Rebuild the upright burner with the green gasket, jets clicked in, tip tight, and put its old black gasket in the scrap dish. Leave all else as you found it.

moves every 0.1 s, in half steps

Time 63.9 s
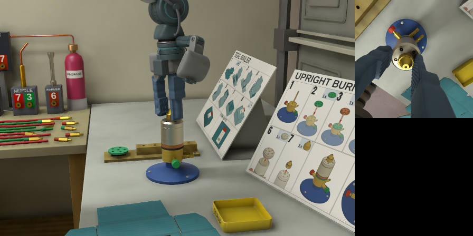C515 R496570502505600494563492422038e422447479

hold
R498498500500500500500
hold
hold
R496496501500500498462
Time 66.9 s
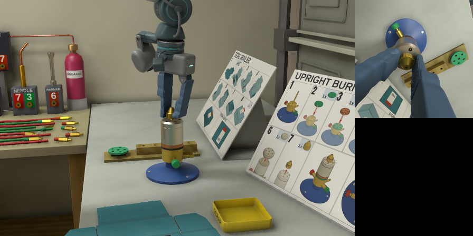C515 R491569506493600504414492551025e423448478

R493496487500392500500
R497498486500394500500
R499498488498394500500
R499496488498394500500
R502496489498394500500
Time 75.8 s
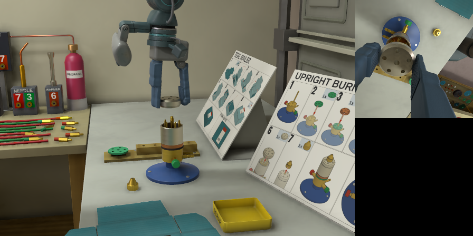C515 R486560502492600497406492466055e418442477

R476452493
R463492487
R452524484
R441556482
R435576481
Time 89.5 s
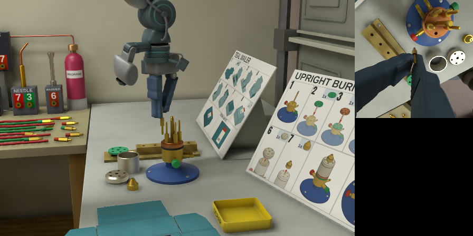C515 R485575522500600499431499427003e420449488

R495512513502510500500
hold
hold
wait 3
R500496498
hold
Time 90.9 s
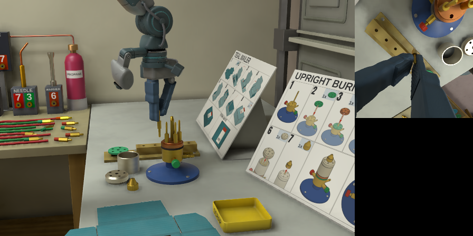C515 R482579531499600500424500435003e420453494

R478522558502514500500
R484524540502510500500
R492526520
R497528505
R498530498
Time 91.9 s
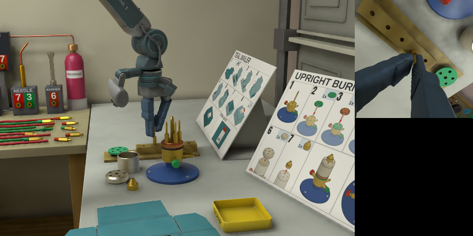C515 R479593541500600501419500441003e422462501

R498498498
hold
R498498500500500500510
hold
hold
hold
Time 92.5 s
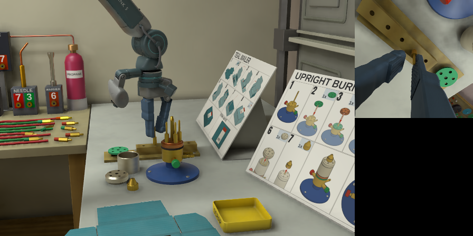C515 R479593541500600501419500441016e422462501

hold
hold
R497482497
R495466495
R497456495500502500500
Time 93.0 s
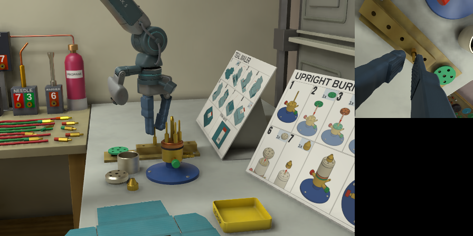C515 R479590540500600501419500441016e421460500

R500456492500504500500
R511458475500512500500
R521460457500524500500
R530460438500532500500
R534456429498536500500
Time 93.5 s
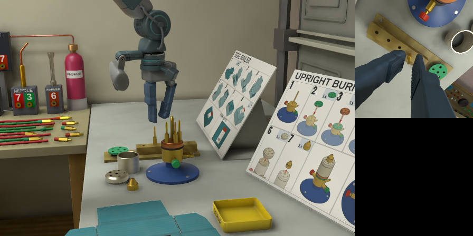C515 R483579532500600501411501454016e420453494

R535454425498538500500
R536454427498538500500
R531460434498534500500
R527468445500530500500
R518488459500524500500
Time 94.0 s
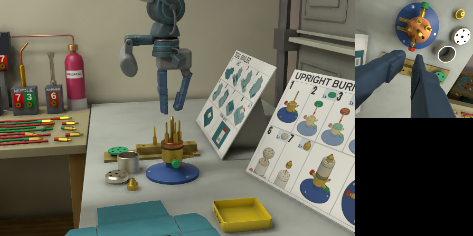C515 R492569515500600500401500485016e421448483

R511508473498516500500
R504532489498508498500
R500544498
R498540500
R500524500500500500500
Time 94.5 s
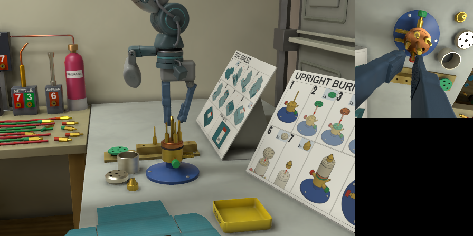C515 R494577511500600500400500493016e425452483

R500510500
hold
R498498500
R498498500500500500484
hold
hold
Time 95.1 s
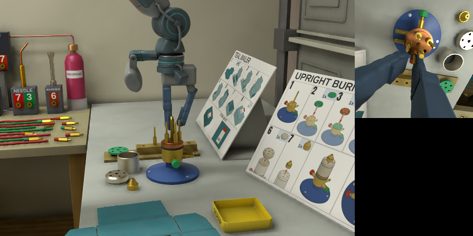C515 R494579511500600500400500493004e426453483

hold
hold
hold
R496492499
R496484499
R498480500
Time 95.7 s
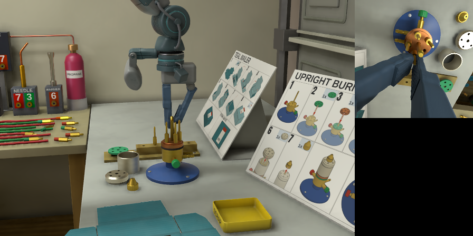C515 R494577511500600500400500493003e425453483

hold
R498496500
hold
hold
R498474500
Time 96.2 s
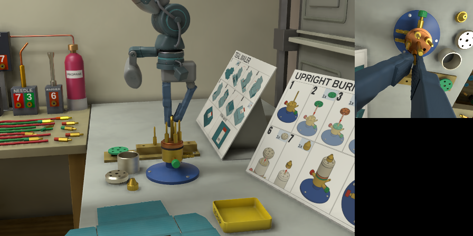C515 R494576511500600500400499493003e425452483

R498454500500502500500
R499444504500512500500
R500454510500522500500
R505476522500528500500
R506502529500532500500
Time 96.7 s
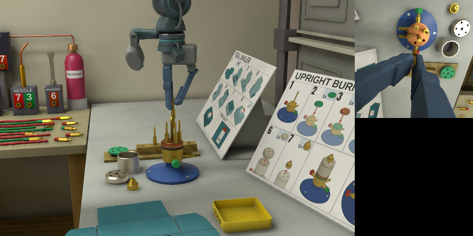C515 R495566514500600500400500510003e422448483

R507524533500534500500
R507536535500534500500
R506534529502528498500
R504524520502520498500
R500510508
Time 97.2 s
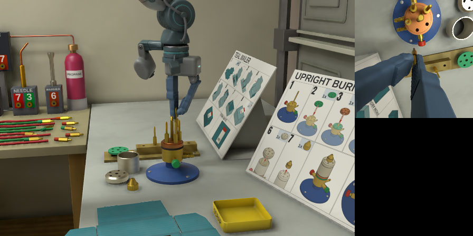C515 R497575521500600500406500534003e426456488

hold
R498498498500500500500
hold
R497500503
R490504522500504500500
R481510545500508500500
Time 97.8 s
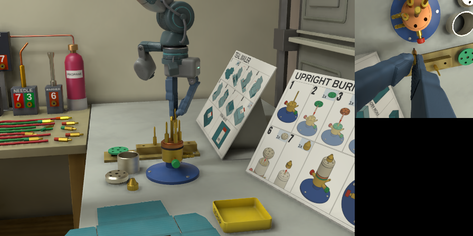C515 R496576525500600500407500536003e426457489

R473518567500512500500
R470524580500516498500
R473526573500514498500
R477524556500510500500
R486528530
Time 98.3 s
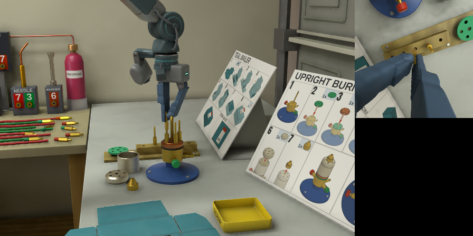C515 R490583542500600499411500546003e424463499

R492532512502502500500
R498532502502502500500
R498528498
R500528498
R498526498
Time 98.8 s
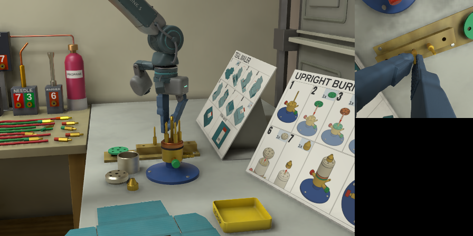C515 R490591543500600499412500547003e426468502

R498516498
hold
hold
R500498498500500500510
hold
hold
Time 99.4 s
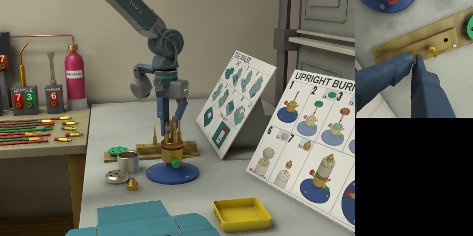C515 R490593543500600499412500547006e426470502

hold
hold
hold
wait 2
R496482501
R494464501
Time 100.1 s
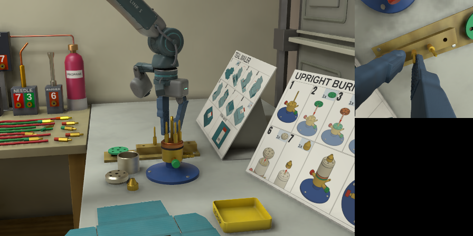C515 R490591543500600499412500547016e426469502

R495442497500504500500
R499432488500508500500
R508434470500516500500
R515448448500524500500
R521460426500532500500
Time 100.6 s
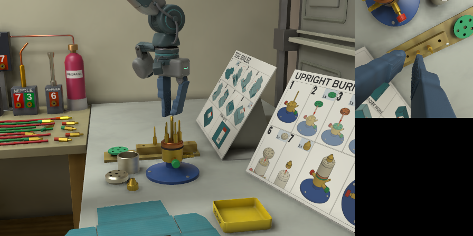C515 R492576535500600500419500559016e423459496

R526464413500536500500
R528466408500538500500
R526468409500536500500
R522472420500532500500
R518480433500528500500
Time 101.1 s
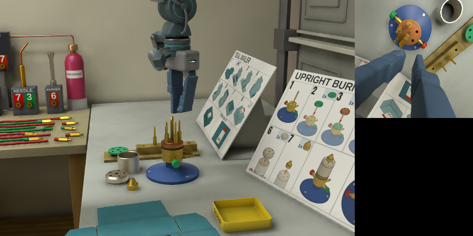C515 R499569513500600501442500581016e424452483

R513498454498522500500
R506516472498514500500
R501534487498508500500
R499544496
R498538498
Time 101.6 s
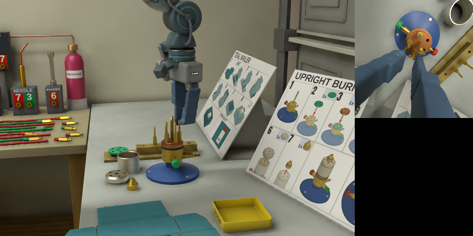C515 R500576507499600500450500587016e428455480

R498524498
R498508498
R498502498
hold
R498498500500500498484
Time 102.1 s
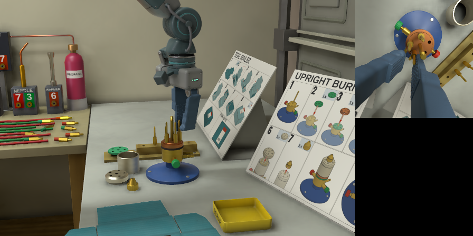C515 R500579507499600500450500587016e429456481

hold
hold
hold
hold
R498496500500500500500
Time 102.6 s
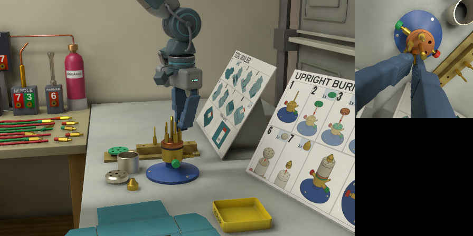C515 R501579507500600500450500587004e429456481

R498492500
R498484500
R498480500
hold
hold
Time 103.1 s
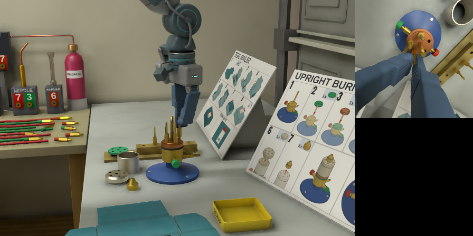C515 R501577507500600500450500587004e428455480

hold
R496474501
R496452501500502500500
R495442507500508500500
R497450515500516500500
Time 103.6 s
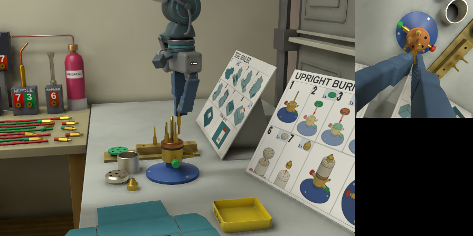C515 R500568508500600500454500589004e426452480

R496472531500524500500
R495498546500528500500
R494524559500532500500
R494538567500534500500
R495542564500532500500
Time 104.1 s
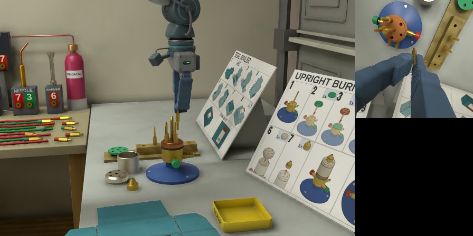C515 R500572522499600499480501598004e426456487

R496536556502528498500
R494528540502522498500
R495518526502516500500
R497508513
hold
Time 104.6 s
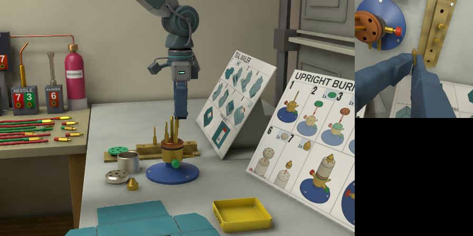C515 R499578530500600500495500600004e428462492

hold
hold
R498504521500508500500
R499512545500516500500
R497520556498520498500
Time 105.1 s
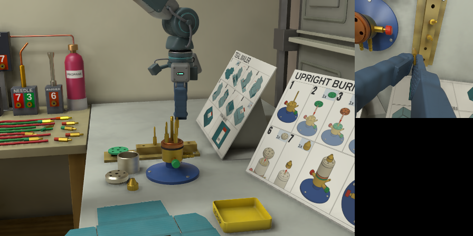C515 R500580536499600500502500600004e428465495

R499522551500520498500
R497526533
R499532513502506500500
R498532502
R498528498
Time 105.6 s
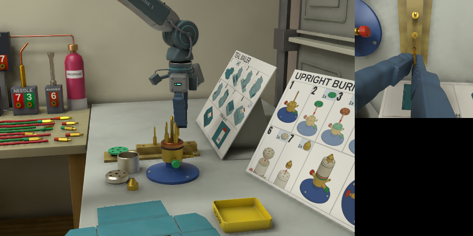C515 R500588542500600500511500599004e430473500

R498526498
R498526498
R498516498
hold
hold
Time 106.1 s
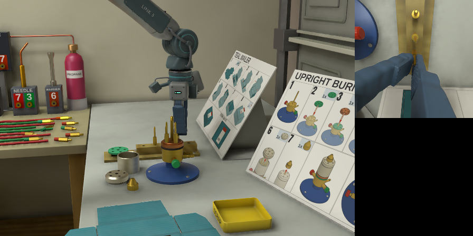C515 R500593542500600500511500599004e431476501

hold
R498498500500500500510
hold
hold
hold
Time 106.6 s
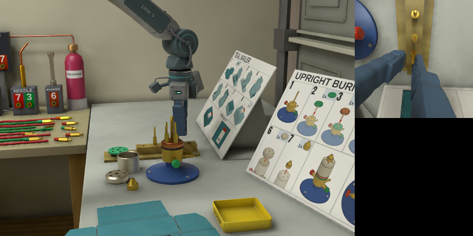C515 R500593542500600500511500599016e431477501

hold
hold
R498480500
R498460500
R499436496500504500500
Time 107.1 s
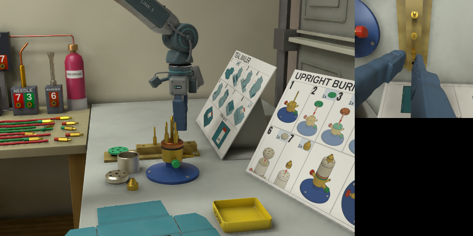C515 R500588542500600500511500599016e430474500

R499426486500510500500
R498432460500520500500
R496446433500528500500
R497456409500534500500
R498458396500538500500
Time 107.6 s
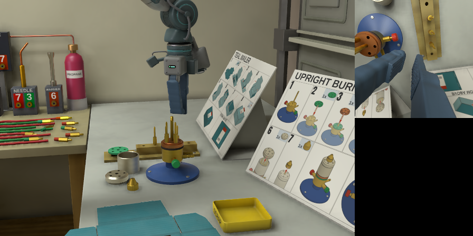C515 R499573527500600500533500594016e426460492

R498460392500540500500
R496460395498540502500
R497466407498536502500
R498478423498530500500
R499502445498524500500
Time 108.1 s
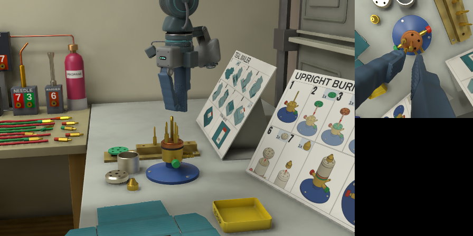C515 R499566503500600500562500579016e424448478

R497526466498518500500
R497546484500510500500
R497554495500504498500
R495544497
R495528497
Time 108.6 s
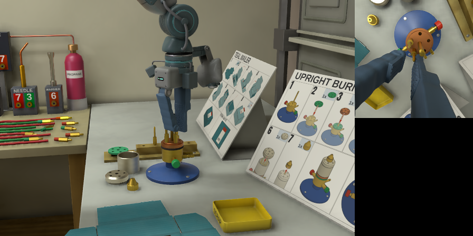C515 R499577499500600500567500574016e427452476

R496512499
hold
hold
R496498501500500500484
hold
hold
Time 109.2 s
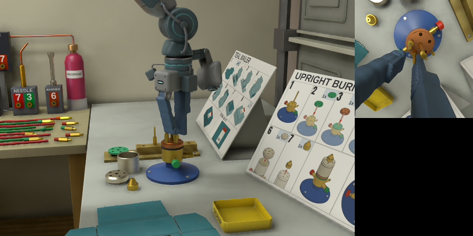C515 R499578499500600500567500574010e428453477

hold
hold
hold
R498496500
R498488500
R498482500
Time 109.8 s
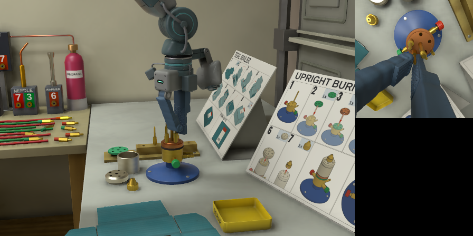C515 R499577499500600500567500574003e428453476

R498482500
hold
hold
hold
R496472501
R496444501
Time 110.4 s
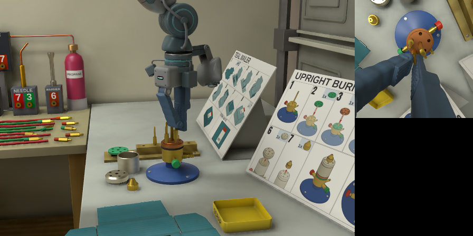C515 R499575499500600500567500574003e427451476

R496412501500504500500
R496396501500508500500
R497392503500510500500
R493404506498510502500
R487432515498512502500
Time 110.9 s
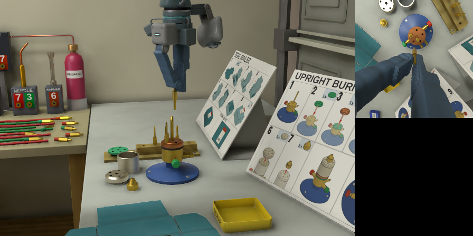C515 R498550499500600500572500570003e418441474

R479464527500514500500
R470506541500518500500
R462540553500522500500
R458566560500522500500
R456578562500522500500
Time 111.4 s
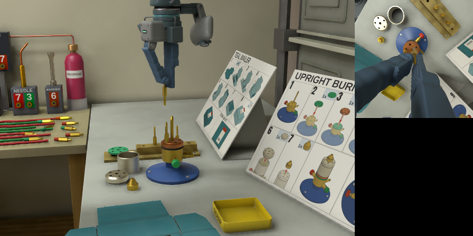C515 R491554511500600499583501556003e415440479

R454584561502524500500
R456582561502524500500
R458574554502520500500
R465562546500516500500
R474544534500512500500
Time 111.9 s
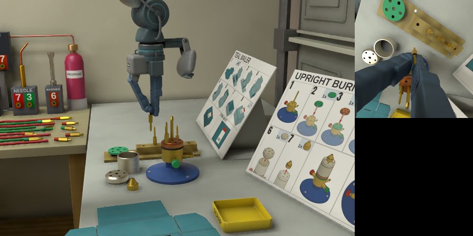C515 R480575526500600499592501539003e418448490

R484528522502508500500
R491514508502504500500
hold
hold
hold
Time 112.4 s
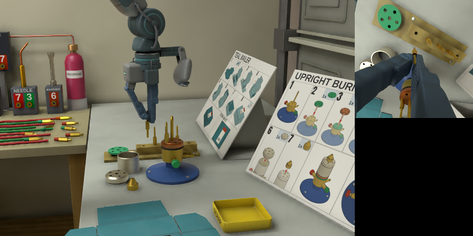C515 R478579529500600500593500536003e418450493

R488502513500510500500
R479508527498520500500
R478518531498522500500
R483526524500518500500
R490528512
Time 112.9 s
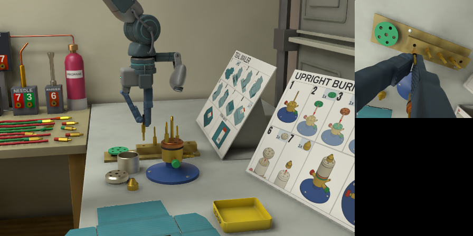C515 R474584535499600499598501521003e418452497

R495526503500504500500
R498524500
R498526498
R500524498
R500522498
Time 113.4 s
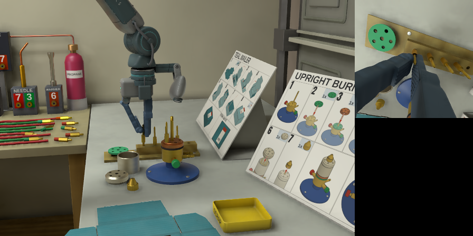C515 R474591535499600499598501521003e420457499

R500514498
hold
hold
R498496498500500500510
hold
hold
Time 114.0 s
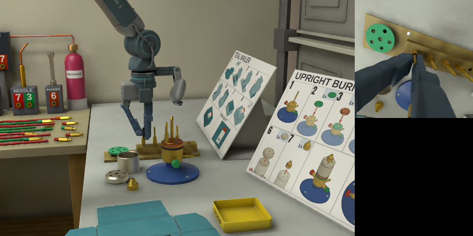C515 R474593535499600499598501521011e421458499

hold
hold
hold
R500484500
R502468500
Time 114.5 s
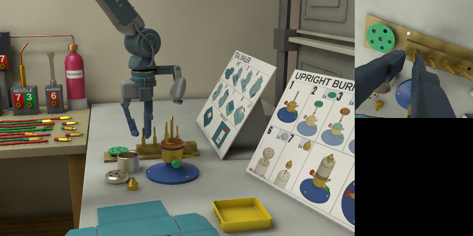C515 R475591535499600499598501521016e420458499

R502458500
R501458494
R508458478500504500500
R518458457500506500500
R529454437502508500500
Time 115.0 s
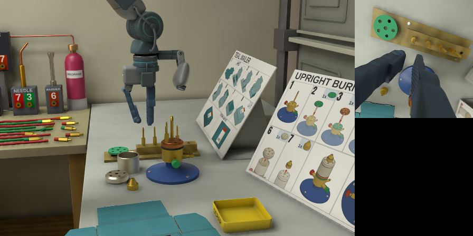C515 R478580529499600499598501518016e418451494

R535446423500512500500
R537442416500514500500
R537442416500512500500
R534446421500510500500
R532452428500510498500
